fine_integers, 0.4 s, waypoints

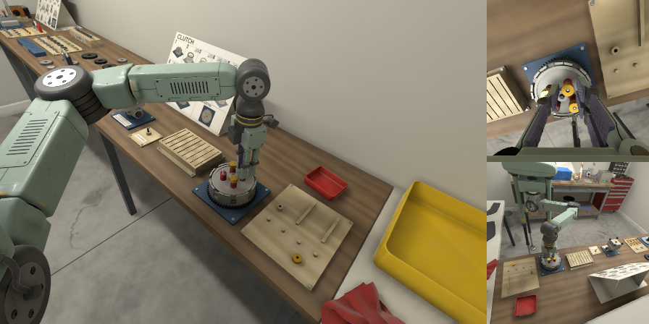R 716 96 106, 1 0 -100, -18 -98 0, 29. Base. Camera 378 -246 547, 52 54 -66, 76 -64 8
71555,9624,10600,31246,-2885,99,2924,0,0,0

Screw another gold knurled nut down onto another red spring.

71481,9690,10604,28979,12027,23,2500,6,2,0
